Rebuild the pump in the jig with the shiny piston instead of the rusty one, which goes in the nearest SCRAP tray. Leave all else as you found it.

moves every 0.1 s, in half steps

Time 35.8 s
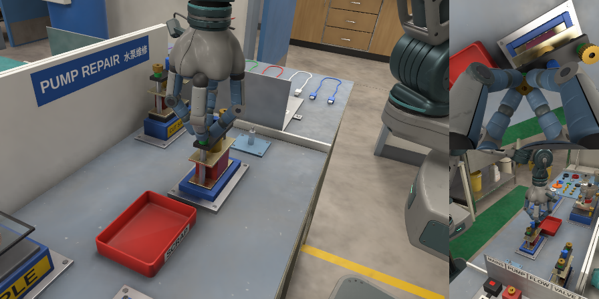C532 R498568371500600500599500486013t500484657i516500657m500517657r484500657e566485388

R500498500500504500500t500511494i483500490m500482490r517500491
R500496500500506500500t500504498i494500497m500494497r506500497
R500490500500514500500t500499500i501500500m500501500r499500500
R500486500500528500500t500497500i503500500m500503500r497500500
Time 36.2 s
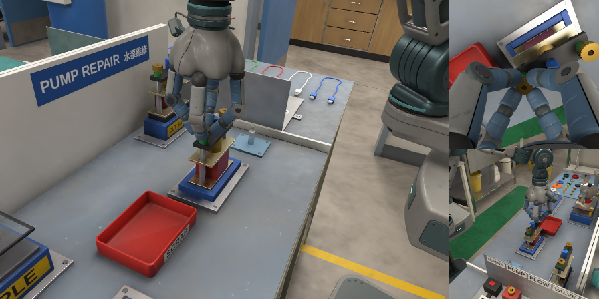C532 R498568371500600500598500481016t500483657i518500657m500518657r482500657e566485388

R500488500500564502500t500495500i505500500m500505500r495500500
R500496500500600500500t500494500i505500500m500505500r495500500
R500500500500618500500t500496500m500503500
R500500500500620500500
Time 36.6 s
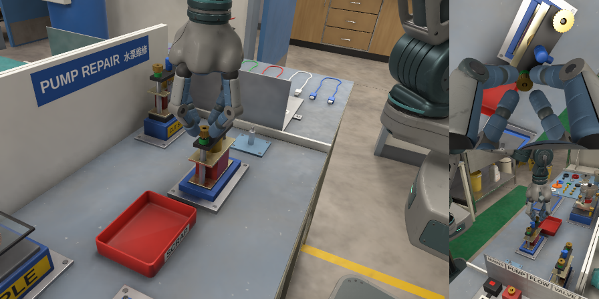C532 R498566371500600500568500426027t500477657i523500657m500523657r477500657e567484387

R502500500500620500500e500500500
R500500500500620500500
R500500502500620500500
R500500500500620500500
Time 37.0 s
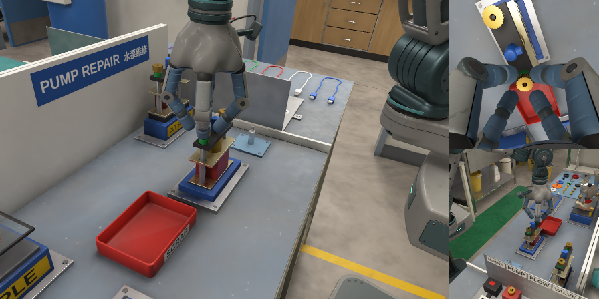C532 R498566371500600500486500401027t500477657i524500657m500523657r476500657e567483386

R500500500500620500500
R500500500500620500500
R500500498500620500500
R502500500500620500500
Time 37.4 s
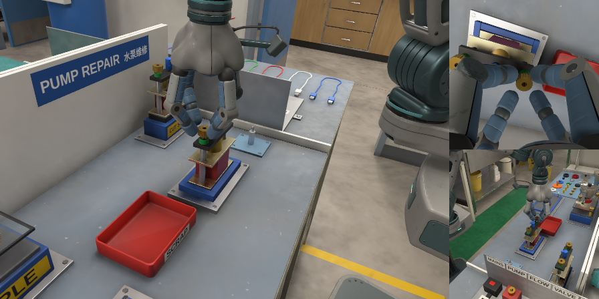C532 R498566371500600500415500447027t500477657i524500657m500523657r476500657e567482384

R500498500500620500500
R500500500500620500500
R500500500500620500500
R500500500500620500500
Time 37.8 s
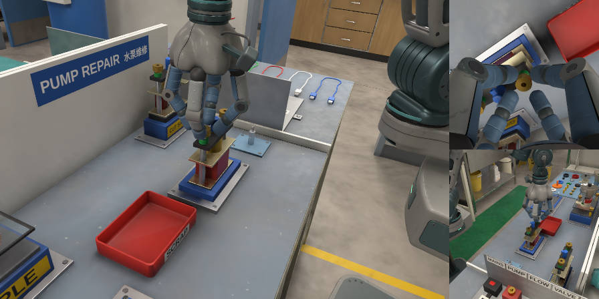C532 R498566371500600500405500532027t500477657i524500657m500523657r476500657e567481382

R500500500500622500500
R500500500500622500500
R500500500500620500500
R502500500500620500500
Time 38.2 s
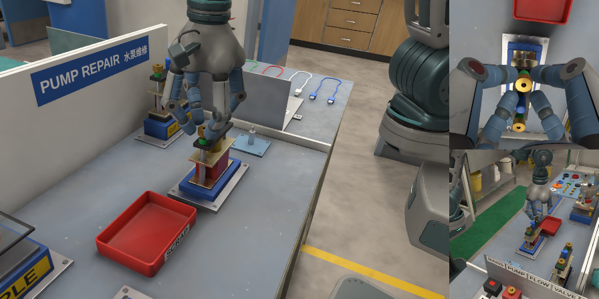C532 R498566371500600500465500594027t500477657i524500657m500523657r476500657e567481379

R502498500502620500500
R500498500502620500500e502498490
R500502500500620500500
R500506502500614500500
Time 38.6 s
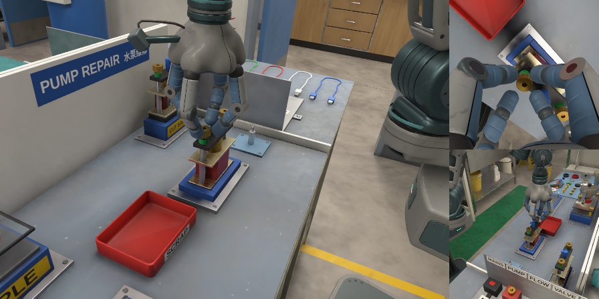C532 R498566371500600500550500587027t500477657i524500657m500523657r476500657e567480377

R500508500500582500500
R500508498502546500500
R500504502502520500500
R500502500
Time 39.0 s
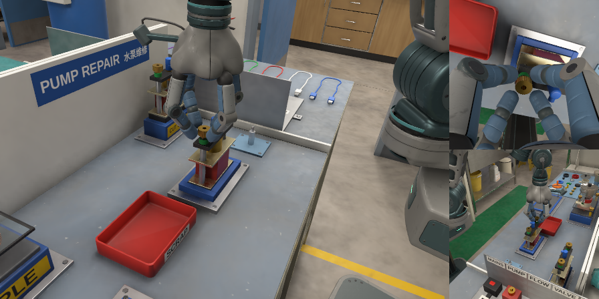C532 R498568371500600500581500559027t500477657i524500657m500523657r476500657e567480375

hold
hold
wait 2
R500498500498498500500t500504500i495500500m500495500r504500500
hold
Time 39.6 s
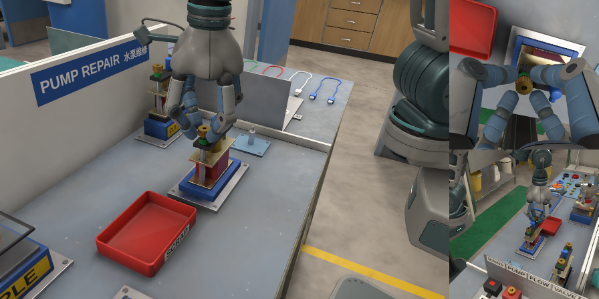C532 R498568371500600500581500559026t500477657i523500657m500522657r477500657e567480375

R502500500500496502500t500504500i495500500r504500500
R502500500500494502500t500505500i495500500m500495500r505500500
R500500500500486500500i495500500m500499500
R500500500500472498500t500499500i500500499r505500500
